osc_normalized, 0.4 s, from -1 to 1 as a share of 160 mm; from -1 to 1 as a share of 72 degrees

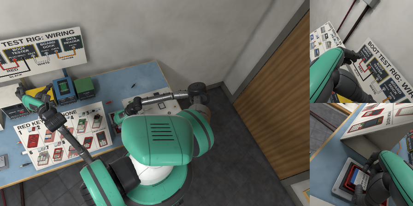R 370 -66 19, 0 -1 -100, 23 97 0, 19, tips 17 23 107, 17 69 108, 6 45 62, -10 43 56, -22 42 51. L 541 239 459, 86 -44 -27, -47 -88 -4, 96, tips 15 12 123, 21 -106 124, 4 -106 125, -13 -107 122, -28 -104 102. Base. Camera -148 215 1326, 36 -36 -86, -56 -82 11

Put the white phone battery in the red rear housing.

[-0.001, 0.002, -0.013, 0.000, 0.000, 0.000, 0.91, 0.000, 0.000, 0.000, 0.000, 0.000, 0.000, 0.000, 0.000, 0.000, 0.000, 0.000, 0.000, 0.000, 0.000, 0.000, 0.000, 0.000, 0.000, 0.000, 0.000, 0.000, -1.00, 0.000, 0.000, 0.000, 0.000, 0.000, 0.000, 0.000, 0.000, 0.000, 0.000, 0.000, 0.000, 0.000, 0.000, 0.000, 0.000, 0.000, 0.000]
